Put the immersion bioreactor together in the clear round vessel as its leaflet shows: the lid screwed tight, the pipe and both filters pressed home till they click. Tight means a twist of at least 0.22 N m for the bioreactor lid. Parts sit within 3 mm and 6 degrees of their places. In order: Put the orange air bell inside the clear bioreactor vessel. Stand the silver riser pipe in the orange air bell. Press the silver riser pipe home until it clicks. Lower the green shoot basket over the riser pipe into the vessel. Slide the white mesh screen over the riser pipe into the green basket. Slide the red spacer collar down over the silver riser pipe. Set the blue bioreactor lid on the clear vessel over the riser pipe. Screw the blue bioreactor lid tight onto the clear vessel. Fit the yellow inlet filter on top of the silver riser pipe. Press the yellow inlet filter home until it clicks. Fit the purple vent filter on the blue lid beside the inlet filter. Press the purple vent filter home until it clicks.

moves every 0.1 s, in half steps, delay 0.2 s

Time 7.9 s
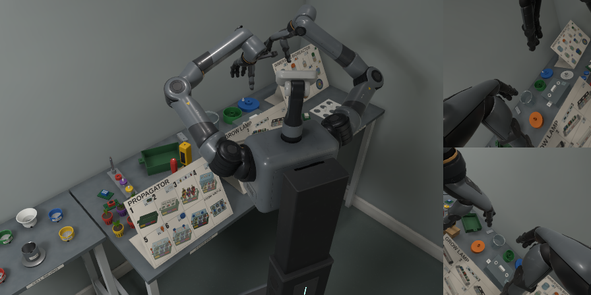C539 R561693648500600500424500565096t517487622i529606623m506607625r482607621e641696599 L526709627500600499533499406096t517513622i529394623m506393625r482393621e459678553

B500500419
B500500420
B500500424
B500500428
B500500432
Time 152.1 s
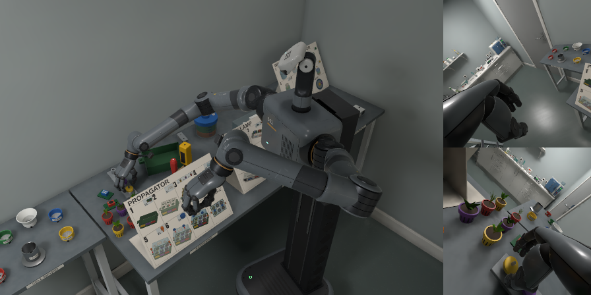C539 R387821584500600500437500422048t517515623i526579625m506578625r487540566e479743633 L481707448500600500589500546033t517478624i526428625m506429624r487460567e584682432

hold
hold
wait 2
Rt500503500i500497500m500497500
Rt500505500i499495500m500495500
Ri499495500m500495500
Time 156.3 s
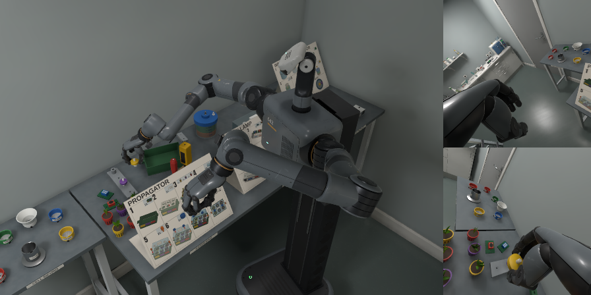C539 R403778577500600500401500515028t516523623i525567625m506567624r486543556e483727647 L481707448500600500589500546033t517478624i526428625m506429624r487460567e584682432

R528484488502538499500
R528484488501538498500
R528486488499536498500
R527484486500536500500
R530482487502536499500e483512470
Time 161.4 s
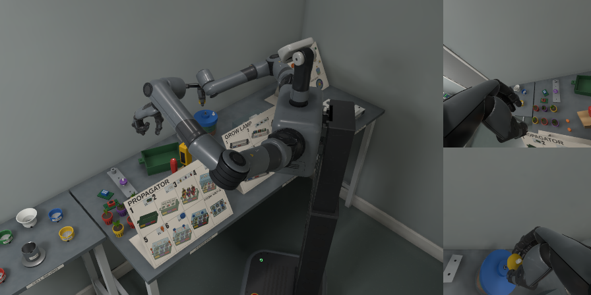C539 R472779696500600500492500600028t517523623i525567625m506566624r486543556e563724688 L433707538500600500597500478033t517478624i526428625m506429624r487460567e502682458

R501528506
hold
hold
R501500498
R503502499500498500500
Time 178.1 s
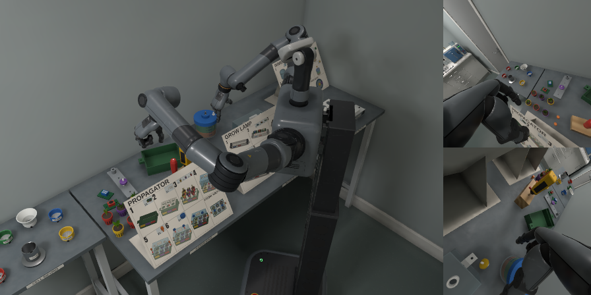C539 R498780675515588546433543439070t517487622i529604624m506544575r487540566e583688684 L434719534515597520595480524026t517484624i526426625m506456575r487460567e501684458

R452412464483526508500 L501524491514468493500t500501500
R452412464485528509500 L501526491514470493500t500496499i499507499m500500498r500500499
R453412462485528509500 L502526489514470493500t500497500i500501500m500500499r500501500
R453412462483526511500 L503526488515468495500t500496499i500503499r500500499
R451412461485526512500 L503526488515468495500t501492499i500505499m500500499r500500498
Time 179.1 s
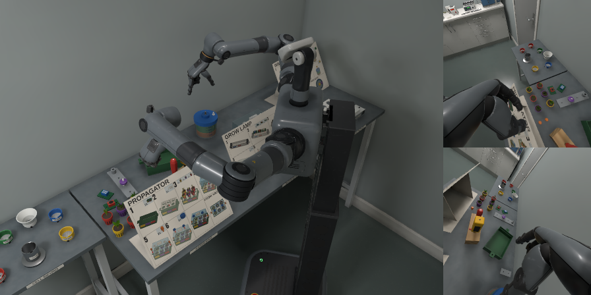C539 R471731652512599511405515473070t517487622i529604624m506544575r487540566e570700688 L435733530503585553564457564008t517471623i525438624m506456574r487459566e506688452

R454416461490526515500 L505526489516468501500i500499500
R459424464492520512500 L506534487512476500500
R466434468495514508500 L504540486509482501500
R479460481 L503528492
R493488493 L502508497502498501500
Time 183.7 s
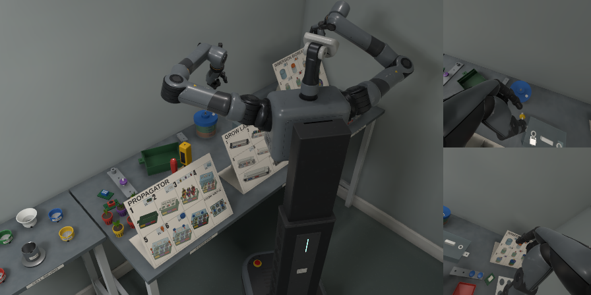C539 R612706701500600500461500592070t517487622i529604624m506544575r487540566e685702634 L498743681554576537584447485010t517472623i525435625m506456575r487460567e452690579

hold
hold
R499500498
hold
hold
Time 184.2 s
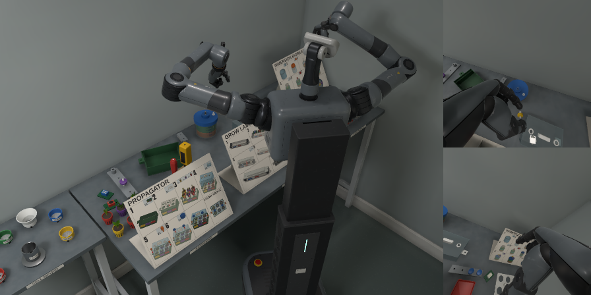C539 R614705701500600500463500593070t517487622i529604624m506544575r487540566e687702631 L500743682555576535583447483010t517472623i525435625m506456575r487460567e453689583

hold
hold
L499530498
L499562498
L500584500
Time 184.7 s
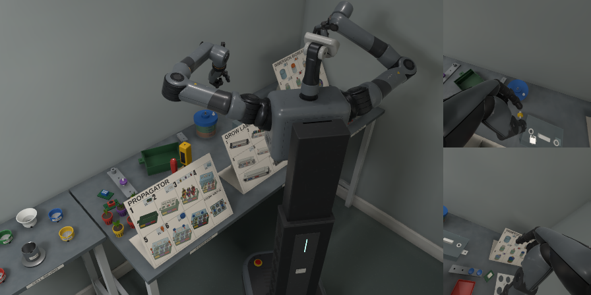C539 R614706701500600500463500593070t517487622i529604624m506544575r487540566e687702631 L500744682555575536583447483010t517472623i525435625m506456575r487460567e453689582

L498596501
L499606498
L499608498
L498608497
L498608497500498500500
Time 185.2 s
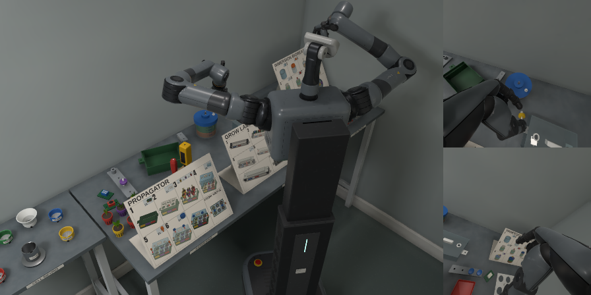C539 R614706701500600500463500593070t517487622i529604624m506544575r487540566e687702631 L500770682555575535583447483010t517472623i525435625m506456575r487460567e452695586

L497610500e504536535
L499608498e507536540
L499600498
L499594498
L499580498
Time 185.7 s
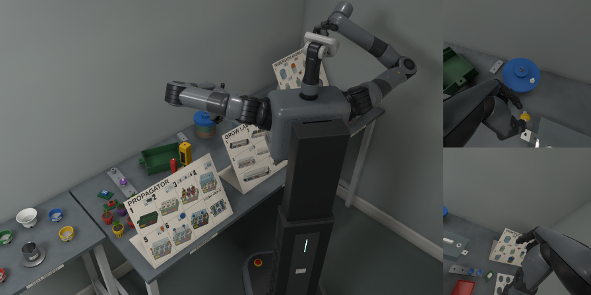C539 R614705701500600500463500593070t517487622i529604624m506544575r487540566e687702631 L500800681556575535583446484010t517472623i525435625m506456575r487460567e452705595

L500564500
L500534500
hold
L500498500
hold
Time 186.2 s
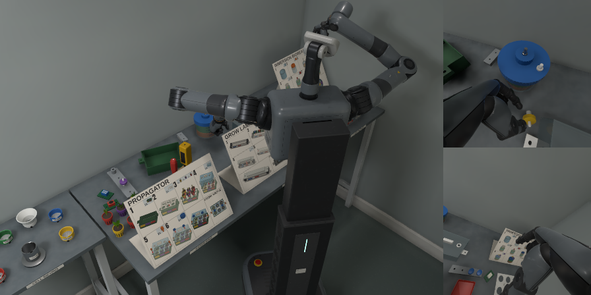C539 R614706701500600500463500593070t517487622i529604624m506544575r487540566e687702631 L499816681555575536583447484010t517472623i525435625m506456575r487460567e455715601

hold
L500500500
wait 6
L500502500
L501512502
L504522505
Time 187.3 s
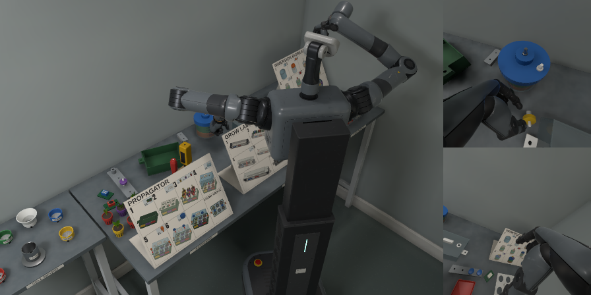C539 R614706701500600500463500593070t517487622i529604624m506544575r487540566e687702631 L499816681555575536583447484010t517472623i525435625m506456575r487460567e455715601

L505526506
L505526506
L508526507
L512524509
L513520508
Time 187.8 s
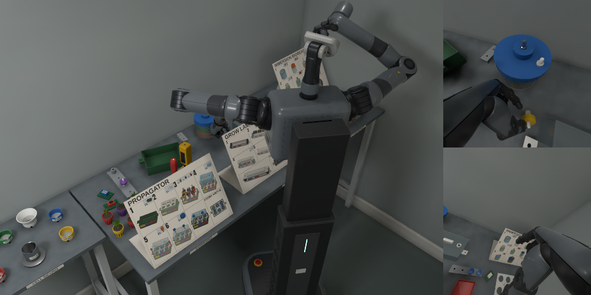C539 R614706701500600500463500593070t517487622i529604624m506544575r487540566e687702631 L500822683555575536583447484010t517472623i525435625m506456575r487460567e456719604

L513516508
L508508504
L501502502
hold
hold
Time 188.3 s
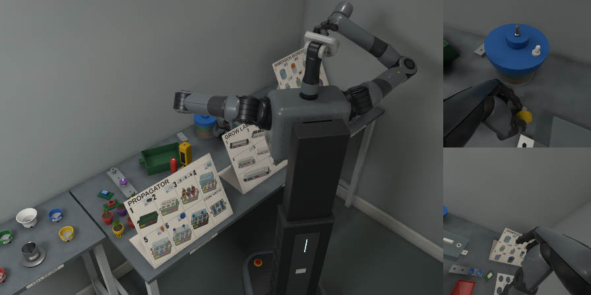C539 R614706701500600500463500593070t517487622i529604624m506544575r487540566e687702631 L503827684555575536583447484010t517472623i525435625m506456575r487460567e458723607

hold
Lt500499500i500501500
Lt500495500i500505500
hold
L497498500i500505500
Lt500496500i500505500
Lt500496500i500505500
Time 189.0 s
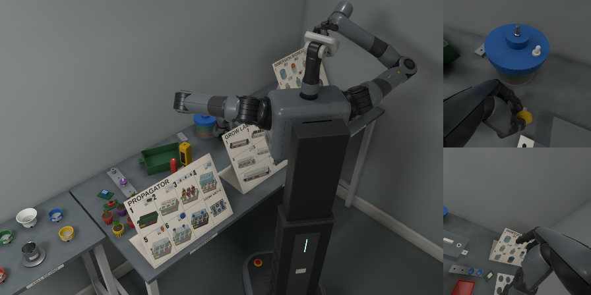C539 R614706701500600500463500593070t517487622i529604624m506544575r487540566e687702631 L503827685555575536583447484004t517468623i525439625m506456575r487460567e458723607

Li500505500
Lt500500499i500501500
Lt501496499i500505498m500500499r500500499
Lt501491497i499509496m500500497r500500497
Lt501492498i500507497
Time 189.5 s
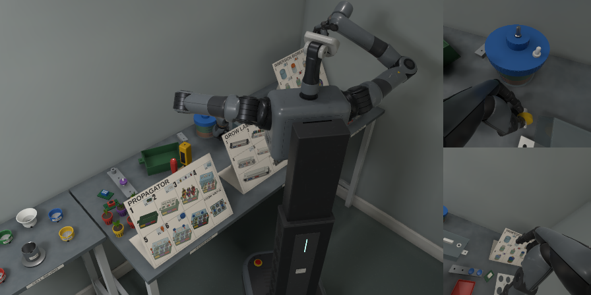C539 R614706701500600500463500593070t517487622i529604624m506544575r487540566e687702631 L503826685555575536583447484000t517466623i524443625m506456575r487460567e458722607

L498494497t501494498i500505498m500500497r500500497
L494484492m500500497r500500497
L487478490m500500497
L484476485t500497499i500503499m500500497r500499498
L480476483t499506502i500495502m500501500r500500501
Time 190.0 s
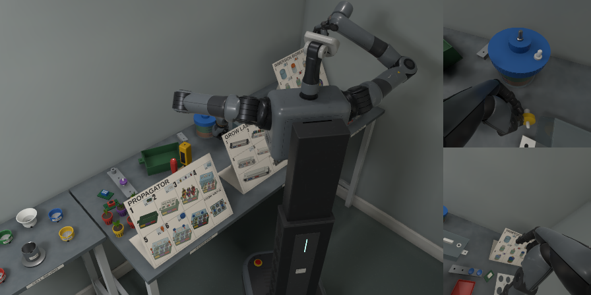C539 R614706701500600500463500593070t517487622i529604624m506544575r487540566e687702631 L502824683555575536583447484000t517461622i524448623m506456570r487460563e457721606

L480478483t499501502i500499502m500500506r500500505
L486484488t500500502i500500502
Lt500497500i499504500
Lt500495500r500500501
Lt501496499i500505498
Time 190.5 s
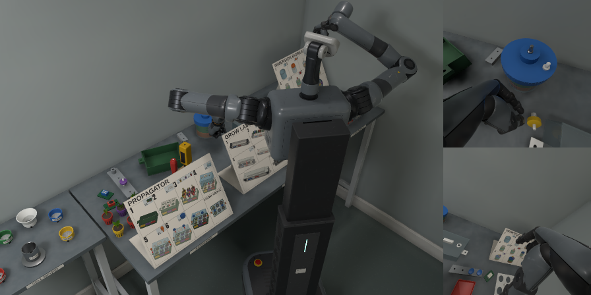C539 R614706701500600500463500593070t517487622i529604624m506544575r487540566e687702631 L497819680555575536583447484000t517463624i524447625m506456574r487460566e454716600

Lt501492498i499508497m500500497r500500498
Lt501492497i499509497r500500497
Lt501497499i500504499m500500497
Lm500500497r500500497
Lt501497499m500500497r500500497
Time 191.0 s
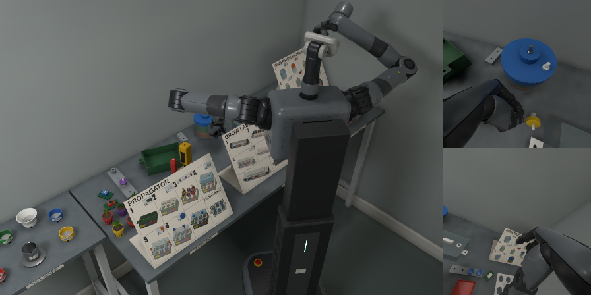C539 R614706701500600500463500593070t517487622i529604624m506544575r487540566e687702631 L497819680555575536583447484000t516459623i524450625m506456572r487459565e454716600

Lt501497499m500500497
Lr500499499
hold
Li500503499
hold
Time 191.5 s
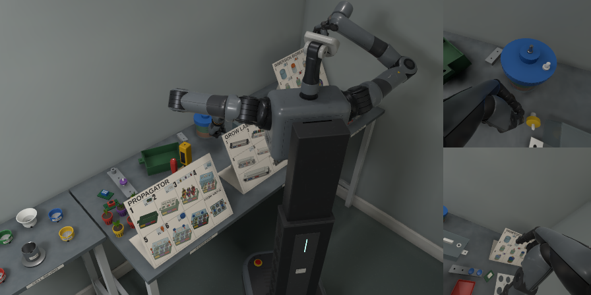C539 R614706701500600500463500593070t517487622i529604624m506544575r487540566e687702631 L497819680555575536583447484000t516461623i524450625m506456569r487459561e454716600

hold
hold
hold
hold
hold
hold
hold
hold
hold
hold
Li500502499
hold
hold
hold
hold
hold
hold
hold
Lt501498499
hold
Lt500498499
hold
hold
hold
Li500503499
Lt501497499
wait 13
L508498504494490509500t501498499i500502499
L514498509490482517500t501505500i501494501m500500502r500501501
L518498511488478521500t501516501i502481502m500500505r500501504
L518498511487478522500t500522501i502475501m500500506r500501505
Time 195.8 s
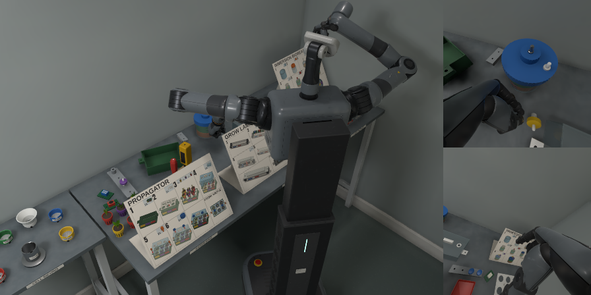C539 R614706701500600500463500593070t517487622i529604624m506544575r487540566e687702631 L498819680552577536585449488000t516461623i524450625m506456569r487459561e455716601

L517498510486478521500t500519501i502479500
L516500511484478519500t500511500
L514504509483478518500i500496499
L513508508483478518500
L510512507480478517500
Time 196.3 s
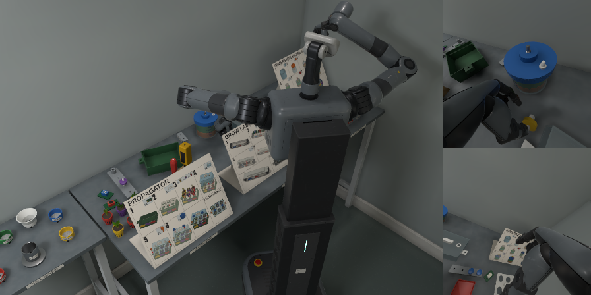C539 R614706701500600500463500593070t517487622i529604624m506544575r487540566e687702631 L502819683529590533593466511026t516482624i526424626m506456575r487460566e462721614

L509512506481480514500
L504508502489488508500
hold
hold
hold
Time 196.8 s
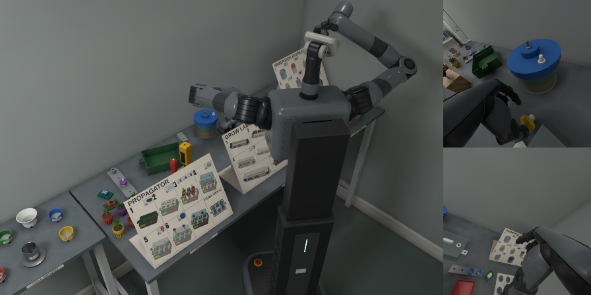C539 R614706701500600500463500593070t517487622i529604624m506544575r487540566e687702631 L504822684511597522593482532027t517484624i526424625m506456575r487460566e473726625

hold
hold
hold
hold
hold
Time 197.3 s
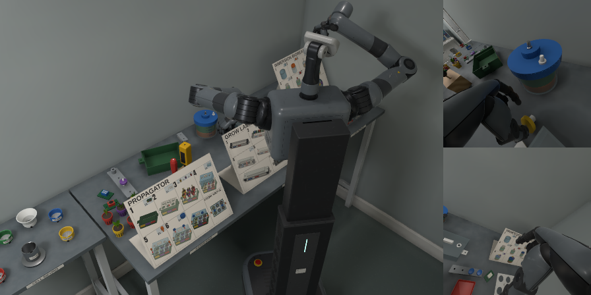C539 R614706701500600500463500593070t517487622i529604624m506544575r487540566e687702631 L503822684511597522593482532027t517484624i526424625m506456575r487460566e473726625

hold
hold
hold
hold
hold
hold
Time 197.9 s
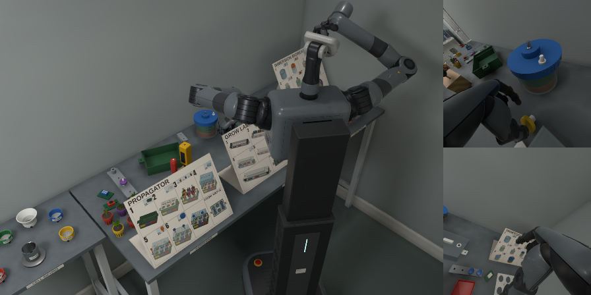C539 R614706701500600500463500593070t517487622i529604624m506544575r487540566e687702631 L503822684511597522593482532027t517484624i526424625m506456575r487460566e473726625

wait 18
L501502502
L504506502
L503512500
L503516500
L500518500
L499518498
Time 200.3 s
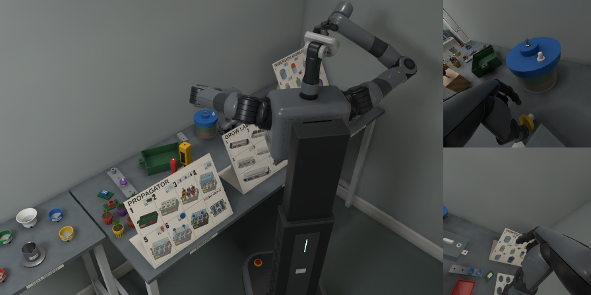C539 R614706701500600500463500593070t517487622i529604624m506544575r487540566e687702631 L504824684511597522593482532027t517484624i526424625m506456575r487460566e474727625

L498512497
L495504494500502500500
L491498492500504500500
L490498490500504500500
L490500490500504500500
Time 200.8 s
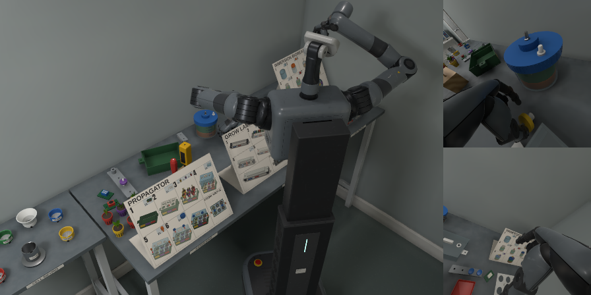C539 R614706701500600500463500593070t517487622i529604624m506544575r487540566e687702631 L503827683511597522593482531027t517484624i526424625m506456575r487460566e474729625

L490500490500504500500
L490500493500504500500
L488500494500504500500
L488500494500504500500
L488500494500504500500
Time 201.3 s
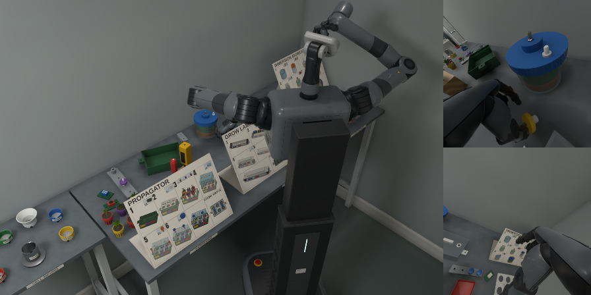C539 R614706701500600500463500593070t517487622i529604624m506544575r487540566e687702631 L500827681512597522594482528027t517484624i526424625m506456575r487460566e471727623

L489500496500504500500
L490500497500504500500
L493500498500504500500
L494500499
L497500500500502500500
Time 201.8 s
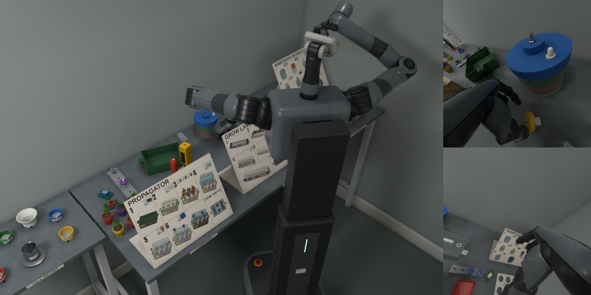C539 R614706701500600500463500593070t517487622i529604624m506544575r487540566e687702631 L497827680513597521595482524027t517484624i526424625m506456575r487460566e469726621

hold
hold
hold
hold
hold
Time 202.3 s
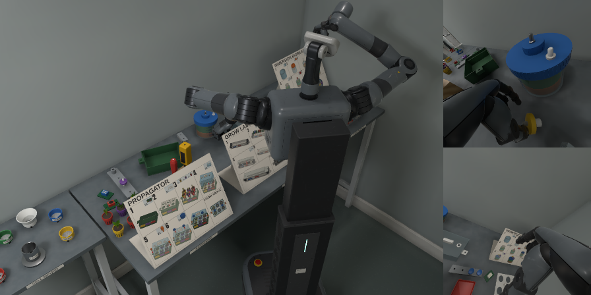C539 R614706701500600500463500593070t517487622i529604624m506544575r487540566e687702631 L497827680513597521596482523027t517484624i526424625m506456575r487460566e469726621

hold
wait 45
L509498498505504506500
L519498498510508510500
L522498499511508512500
L520500500511508512500
